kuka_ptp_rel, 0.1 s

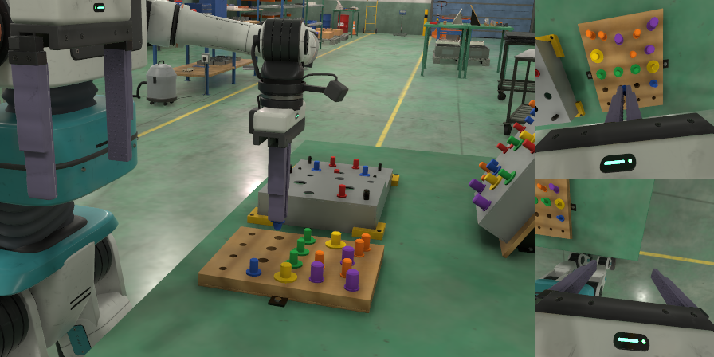R joints 119 78 -89 132 115 -107 58, 289 -309 244, 0 0 -100, 0 -100 0, 128. L joints 80 22 -82 106 -98 97 -97, 398 45 90, 0 0 -100, 0 -100 0, 7. Torso joints 390. Base. Camera 618 -824 413, -25 92 -29, 96 27 3

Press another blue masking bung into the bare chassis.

L: PTP_REL {A1 0.49, A2 3.21, A3 0.74, A4 0.46, A5 0.83, A6 0.38, A7 -2.71}
L: GRIP(0.0)
